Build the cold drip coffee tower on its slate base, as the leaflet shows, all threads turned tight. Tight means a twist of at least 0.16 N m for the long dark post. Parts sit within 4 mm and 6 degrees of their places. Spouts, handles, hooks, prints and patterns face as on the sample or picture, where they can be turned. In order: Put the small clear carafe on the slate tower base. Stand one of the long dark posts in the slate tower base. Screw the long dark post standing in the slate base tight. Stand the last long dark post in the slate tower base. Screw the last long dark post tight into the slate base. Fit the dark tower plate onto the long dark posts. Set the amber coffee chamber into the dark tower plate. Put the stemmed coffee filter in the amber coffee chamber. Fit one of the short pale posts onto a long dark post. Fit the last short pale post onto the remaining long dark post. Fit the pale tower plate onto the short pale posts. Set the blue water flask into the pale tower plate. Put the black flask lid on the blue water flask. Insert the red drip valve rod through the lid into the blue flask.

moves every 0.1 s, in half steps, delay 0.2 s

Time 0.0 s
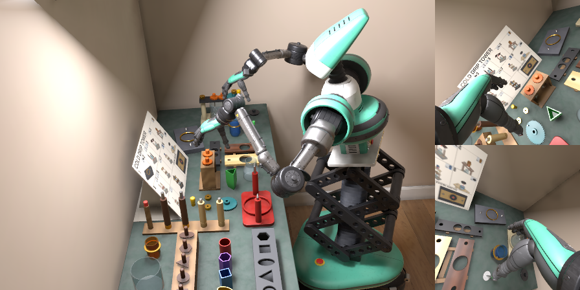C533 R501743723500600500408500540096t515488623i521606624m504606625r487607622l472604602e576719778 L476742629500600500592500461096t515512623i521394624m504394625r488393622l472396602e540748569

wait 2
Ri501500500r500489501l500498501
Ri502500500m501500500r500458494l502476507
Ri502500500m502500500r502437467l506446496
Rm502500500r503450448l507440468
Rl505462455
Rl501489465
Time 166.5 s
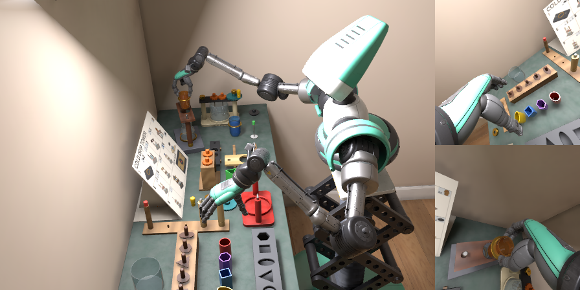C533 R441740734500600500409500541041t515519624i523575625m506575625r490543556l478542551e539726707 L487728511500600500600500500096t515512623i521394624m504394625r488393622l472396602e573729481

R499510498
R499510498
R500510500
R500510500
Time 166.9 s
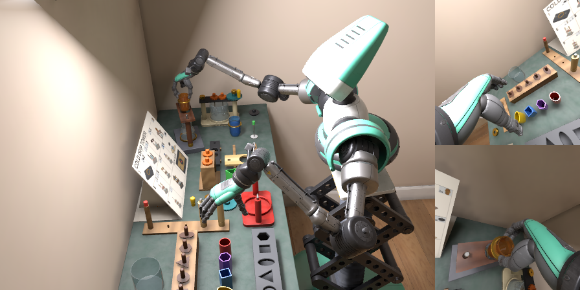C533 R441742733499600499409499541041t515519624i524575625m506575625r490543556l478542551e539727707 L487728511500600500600500500096t515512623i521394624m504394625r488393622l472396602e573729481

R500510500
R502508499
R502510499
R501510502
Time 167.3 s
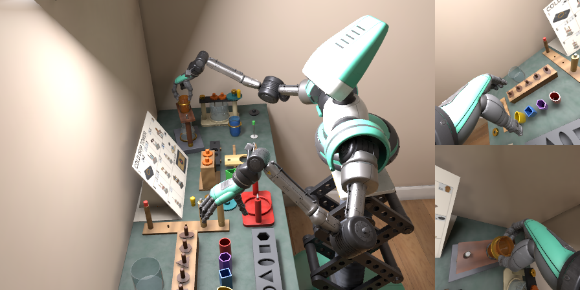C533 R441745733499600499409499541041t515519624i524575625m506575625r490543556l478542551e540729707 L487728511500600500600500500096t515512623i521394624m504394625r488393622l472396602e573729481

R501510502
hold
Rt502517497
R502498499
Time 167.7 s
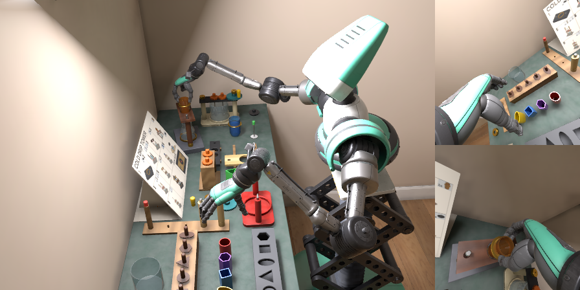C533 R441747733499600499409499541041t515519624i524575625m506575625r490543556l478542551e540730707 L487728511500600500600500500096t515512623i521394624m504394625r488393622l472396602e573729481

hold
R500500500
R500510500
R499522498
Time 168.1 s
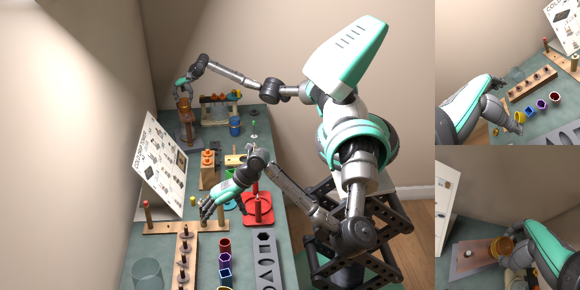C533 R441747733499600499409499541041t515519624i523575625m506575625r490543556l478542551e540730707 L487728511500600500600500500096t515512623i521394624m504394625r488393622l472396602e573729481

R499528498
R500526500
R500518500
R500512500
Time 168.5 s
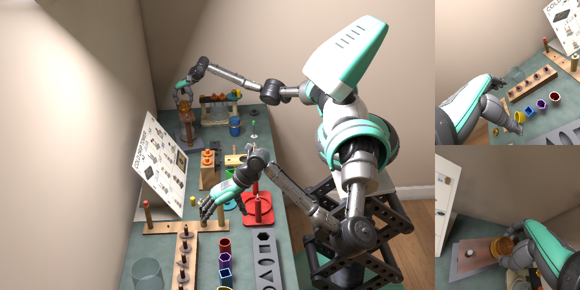C533 R440752733499600499409499541041t515519624i523575625m506575625r490543556l478542551e541733707 L487728511500600500600500500096t515512623i521394624m504394625r488393622l472396602e573729481

R500510500
R502510499
R502506499
hold
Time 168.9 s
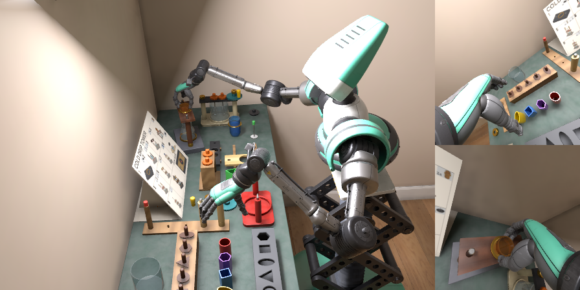C533 R440755733499600499409499541041t515519624i523575625m506575625r490543556l478542551e542734707 L487728511500600500600500500096t515512623i521394624m504394625r488393622l472396602e573729481

hold
Rt501514498i500492499m500494499
Rt500506499i500497499m500497499
Rt500499500i500501500m500501500
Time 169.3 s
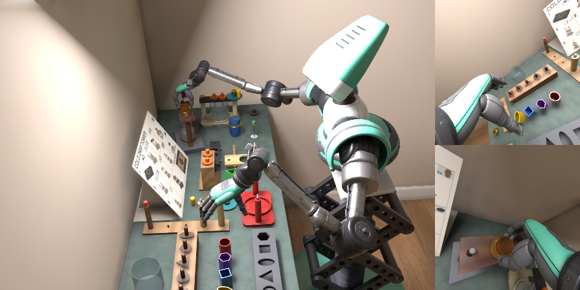C533 R441755733499600499409499541041t515519624i524575625m506574625r490543556l478542551e542734707 L487728511500600500600500500096t515512623i521394624m504394625r488393622l472396602e573729481

Rt500499500
Rt500499500i499502500m500502500
Rt500498500i500502500m500502500
Rt500496500i500505500m500504500r500500501
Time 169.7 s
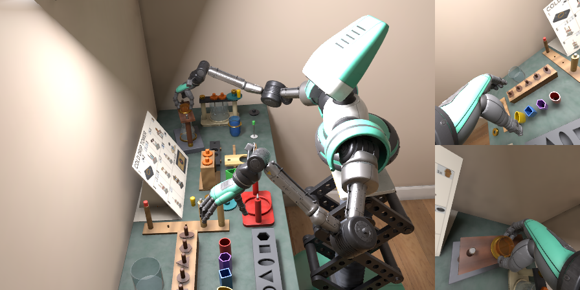C533 R441755733499600499409499541045t515517624i524576625m506576625r490543556l478542551e542734707 L487728511500600500600500500096t515512623i521394624m504394625r488393622l472396602e573729481

Rt500491500i500508500m500509500r500499502l500499501
Rt500493500r500498506l501498505
Rr500499504l500498504
Rr500499506l501498506
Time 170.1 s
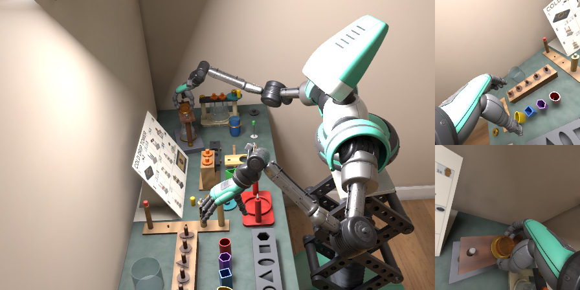C533 R441756733499600499409499541060t515509624i524584625m506584625r490542558l478541552e542734707 L487728511500600500600500500096t515512623i521394624m504394625r488393622l472396602e573729481

Rr500499505
Rl501500504
R500484500r500500502
R502466499t500503500i500498500m500498500r500500501l500500501
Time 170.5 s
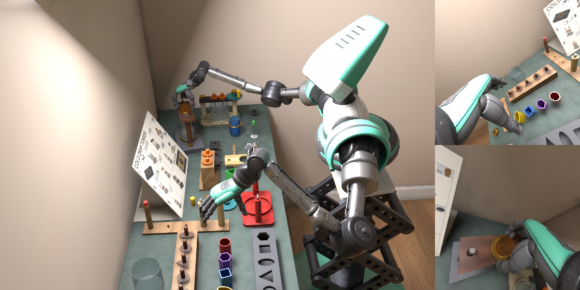C533 R441756733499600499409499541063t515508624i523585625m507586625r490540565l479539559e542734707 L487728511500600500600500500096t515512623i521394624m504394625r488393622l472396602e573729481

R523454499t500508500i500492500m500493500
R548450500t500513500i500488500m500488500
R572458503t500512500i500488500m500488500
R591474504t500510500i500489500m500488500e574518551
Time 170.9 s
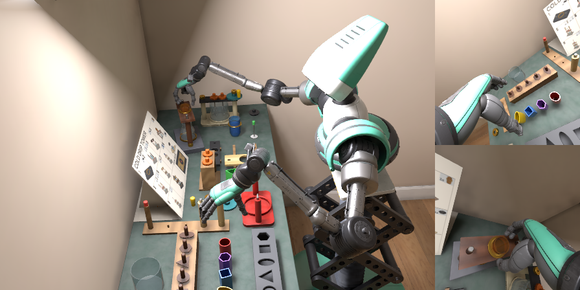C533 R444748733499600500409499541053t515513624i523580625m506581625r490540566l478539560e542733708 L487728511500600500600500500096t515512623i521394624m504394625r488393622l472396602e573729481

R600498505t500504500i500495500m500495500
R601516503t500502500i500497500m500496500
R597532502i501500500m499500500
R595540502t500503499i500497499m500498499
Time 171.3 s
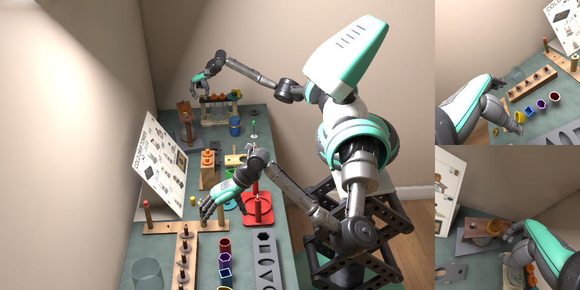C533 R463745734498600500409498541030t515524624i523569625m506569625r490540566l478539560e558737718 L487728511500600500600500500096t515512623i521394624m504394625r488393622l472396602e573729481

R592546501t500501500i500499500m500499500e592538507
R590548502t500502500e583550489
R591550504t501508499i499497500m500497500r500500498l500500498e578558476
R591552504t500500501i500500501m500500501r500500501l501500500
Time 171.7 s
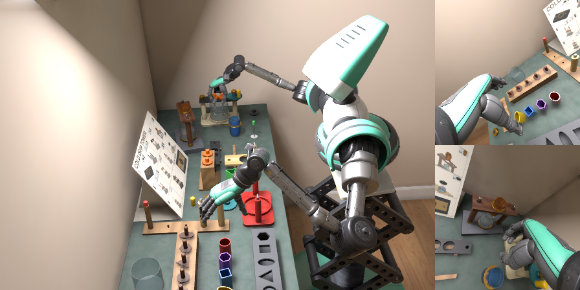C533 R483754734498600500409498541027t515525624i524567625m506567625r490540566l478539560e579743723 L487728511500600500600500500096t515512623i521394624m504394625r488393622l472396602e573729481

R592554505499502496500t500499500i500501500m500501500r500500501
R590552506r500500501l500500501
R589552504t500499500
R585550505
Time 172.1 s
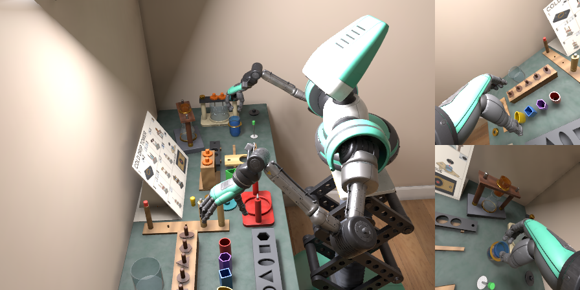C533 R504766735499600500409499542025t515527624i524567625m506567625r490540566l479539560e600758713 L487728511500600500600500500096t515512623i521394624m504394625r488393622l472396602e573729481

R570540504
R551528503
R528514502
hold
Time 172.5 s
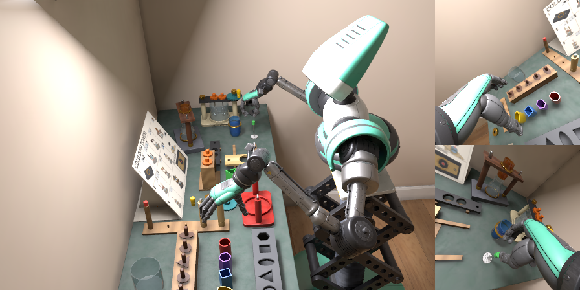C533 R519774736499600500409499542026t515526624i524567625m506568625r490540566l478539560e613764703 L487728511500600500600500500096t515512623i521394624m504394625r488393622l472396602e573729481

hold
hold
R500500500
hold
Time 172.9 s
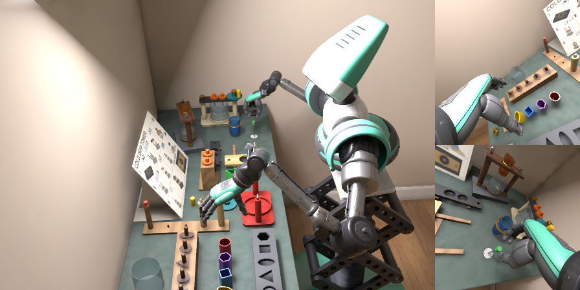C533 R520775736500600499409500542026t515526624i524567625m506568625r490540566l478539560e614764703 L487728511500600500600500500096t515512623i521394624m504394625r488393622l472396602e573729481

hold
R502516499502500499500
R502532501t500503500i500498500m500498500
R502540501i500499500m500499500
R500536500t501507498i500497499m500497499r500500498l501500498
R500522500t500501500i500501500m500500501r500501500l501500500
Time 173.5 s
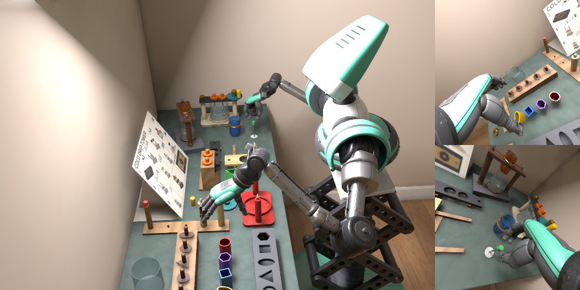C533 R521779736500600500409500542024t515528624i524566625m506567625r490540566l478539560e616765701 L487728511500600500600500500096t515512623i521394624m504394625r488393622l472396602e573729481

Rt500503499i500499500m500498500r500500499
Rt500506499i500497500m500497499r500501498l500501498
Rt500501501m500496500r500500501l500500501
Rt500500501i500497500m500496500l500500501
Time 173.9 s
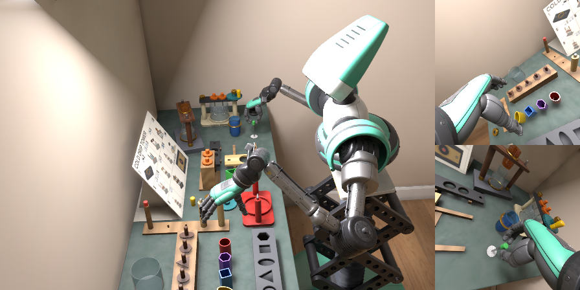C533 R521783736500600500409500542018t515532623i524565625m506565625r490540565l479539559e616766699 L487728511500600500600500500096t515512623i521394624m504394625r488393622l472396602e573729481

Rt499500501i500497501m500497501
Rt500503500m500496500
Rt500504500i500496500m500495500
Rt500504500i500494500m500495500
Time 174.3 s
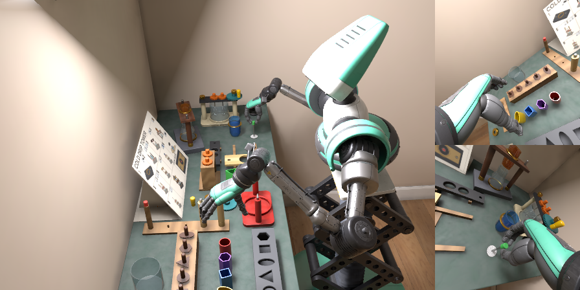C533 R521783736500600500409500542012t515534624i524561626m506560625r490540566l479539560e616766699 L487728511500600500600500500096t515512623i521394624m504394625r488393622l472396602e573729481

Rt500499500i500494500m500500499
Rt500504499i500498499m500499499r500500499
Rt501509497i499498498m500497498r500500497l500500498
Rt501510497
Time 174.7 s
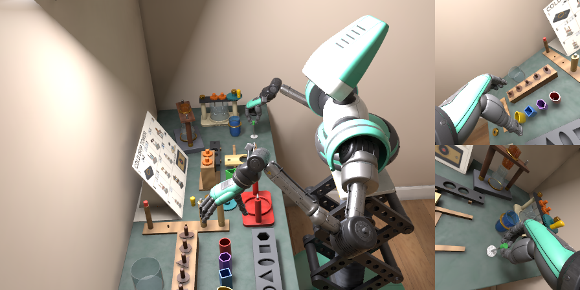C533 R521783736500600500409500542008t515534625i524557626m506557625r490540566l479539560e616766700 L487728511500600500600500500096t515512623i521394624m504394625r488393622l472396602e573729481

Ri499496499m500496499r500500497l501500497
Rr500500497
Rr500500497l501501497
Ri499495498r500500497
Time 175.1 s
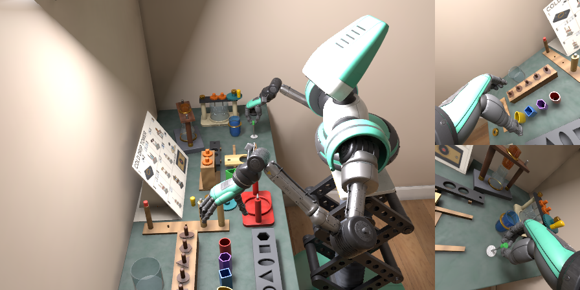C533 R521783736500600500409500542006t515537624i524559626m506557625r490540563l479539557e616766699 L487728511500600500600500500096t515512623i521394624m504394625r488393622l472396602e573729481

hold
R500496500r500501497l500500498
R499480498
R494460494500502500500
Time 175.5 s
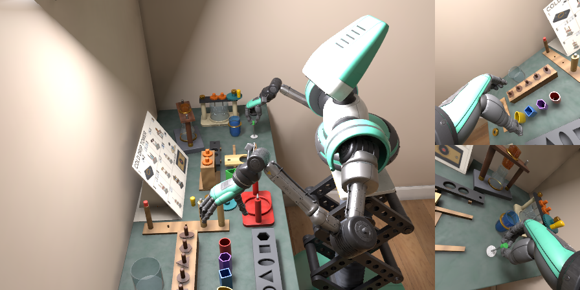C533 R521783736500600500409500542006t515536624i524558625m507557625r490540560l479540554e616766700 L487728511500600500600500500096t515512623i521394624m504394625r488393622l472396602e573729481

R475442478500506500500i499496499r499501498l500501499
R455434463500508500500
R440434455500508500500
R432438454500508500500t501509497i499495498m499496498r500501499l500501499
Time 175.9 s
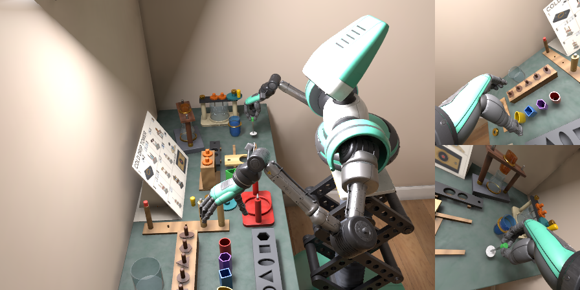C533 R517774733500600500410500545006t515536624i524558626m507557625r490542557l479541552e610764705 L487728511500600500600500500096t515512623i521394624m504394625r488393622l472396602e573729481

R427438460500506500500t502510497i499494498m499495498
R426436464500504500500t502511497r500501499
R425434473498504501500m500495498
R425432481t501509497m500496498
